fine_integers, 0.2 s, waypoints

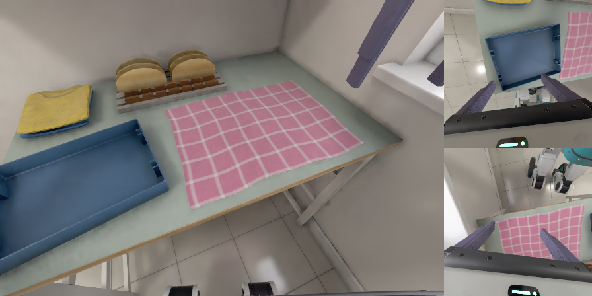R 413 -296 236, 0 0 -100, 0 100 0, 128. L 300 385 190, 6 -24 -97, 41 -88 24, 128. Base. Head -2 50. Camera 147 -3 390, 64 -2 -77, -4 -100 0
41304,-29580,23644,0,-31416,-26,12800,30028,38518,19012,28289,6214,104,12800,0,0,0,-383,8735

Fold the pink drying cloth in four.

41302,-29652,23622,-1,-31418,-9,12800,31439,36688,17173,26568,8463,-503,12800,1,4,3,-376,8735
